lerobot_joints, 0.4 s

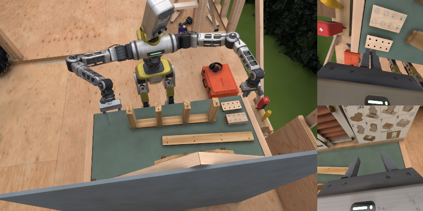R joints 136 70 -123 113 71 -57 49, 534 -330 341, 78 0 -62, 0 -100 0, 62. L joints 112 66 -118 67 102 -86 -8, 469 513 182, 0 -1 -100, -12 -99 1, 6. Torso joints 470. Base. Camera 1080 -183 1317, -51 9 -85, 24 97 -4
{"right_j1.pos": 136.3, "right_j2.pos": 70.4, "right_j3.pos": -122.9, "right_j4.pos": 113.5, "right_j5.pos": 70.9, "right_j6.pos": -56.8, "right_j7.pos": 49.3, "right_grip.pos": 56, "left_j1.pos": 112.0, "left_j2.pos": 65.8, "left_j3.pos": -118.5, "left_j4.pos": 66.8, "left_j5.pos": 101.7, "left_j6.pos": -85.8, "left_j7.pos": -8.5, "left_grip.pos": 5, "t1.pos": 470.2, "forward.pos": 0.0, "left.pos": 0.0, "turn_left.pos": 0.0}

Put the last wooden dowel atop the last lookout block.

{"right_j1.pos": 136.4, "right_j2.pos": 70.4, "right_j3.pos": -122.8, "right_j4.pos": 113.4, "right_j5.pos": 71.0, "right_j6.pos": -56.8, "right_j7.pos": 49.2, "right_grip.pos": 56, "left_j1.pos": 122.9, "left_j2.pos": 65.1, "left_j3.pos": -115.8, "left_j4.pos": 74.3, "left_j5.pos": 101.7, "left_j6.pos": -98.1, "left_j7.pos": -0.4, "left_grip.pos": 0, "t1.pos": 469.9, "forward.pos": 0.0, "left.pos": -0.1, "turn_left.pos": 0.0}
